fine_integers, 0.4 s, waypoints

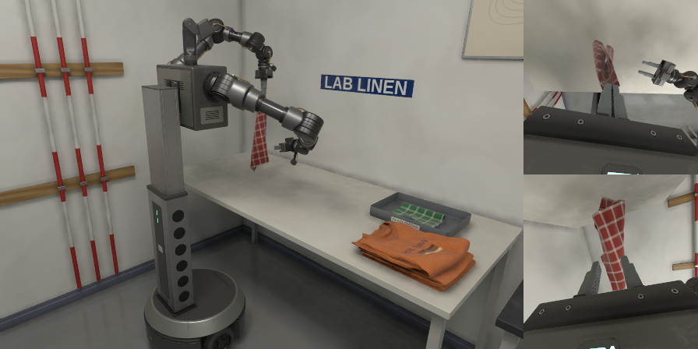R 480 -149 248, 9 96 -25, -100 9 0, 37. L 520 38 522, -8 -10 -99, -8 -99 10, 1. Base. Camera -796 -1552 736, 60 73 -32, 77 -63 1
48037,-14853,24788,-13170,14462,10133,3681,51975,3792,52225,30373,-1295,-1115,132,0,0,0

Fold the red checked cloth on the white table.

48372,-13843,25665,-13331,14281,10371,3680,52090,3776,52252,29986,-5627,-1342,0,0,0,4
